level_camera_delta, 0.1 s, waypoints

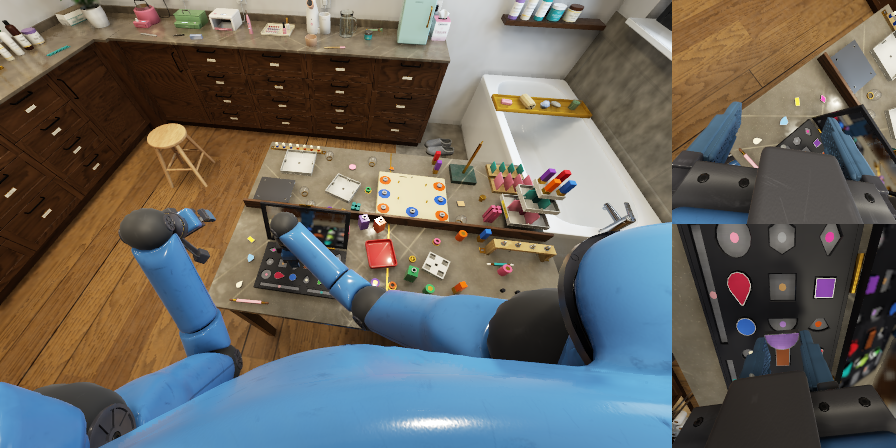R -144 799 360, 0 100 0, -4 0 100, 37. L -383 558 342, -21 83 52, 81 -15 56, 94. Base. Camera 864, 0 84 54, 100 0 0

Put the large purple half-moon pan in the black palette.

R500515500500501501495 L499500500 B500500500
